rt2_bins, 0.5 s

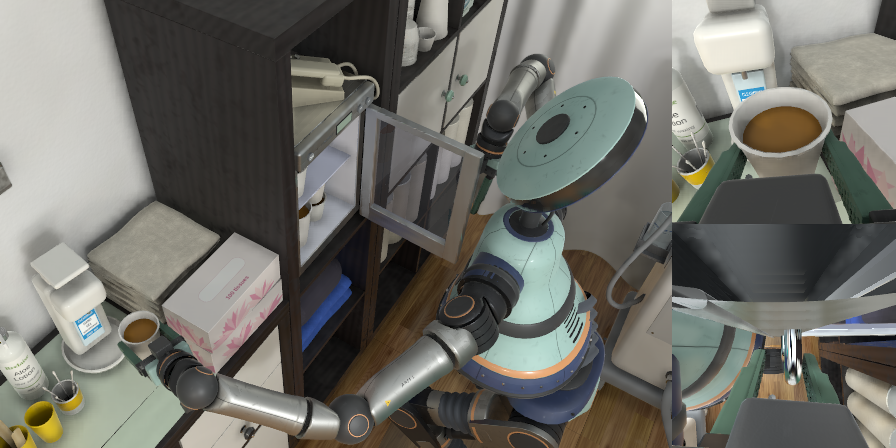R 200 -84 152, 5 33 -94, 99 -15 0, 36. L 563 601 164, 89 -23 -39, -25 -97 0, 64. Camera -102 974 1230, 36 -57 -74, -84 -54 2

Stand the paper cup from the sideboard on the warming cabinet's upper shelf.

0 127 95 157 124 127 115 0 89 85 201 128 127 130 57
